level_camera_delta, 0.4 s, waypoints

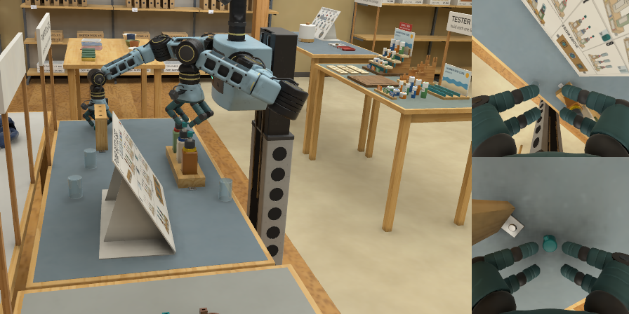R -553 725 2190, 1 100 0, -86 1 52, 28, tips 19 -22 109, 19 22 109, -19 22 109, -19 -22 109. L -114 477 1487, 0 100 -1, -88 0 48, 26, tips 19 21 109, 19 -21 109, -19 -21 109, -19 21 109. Base. Camera 728, 2 35 94, 100 -5 0

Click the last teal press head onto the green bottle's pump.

R500509500500500501499t500499499i500500500m500500499r500500500 L500500500500500500499t500500500i500499498m500501499r500500500 B500500500
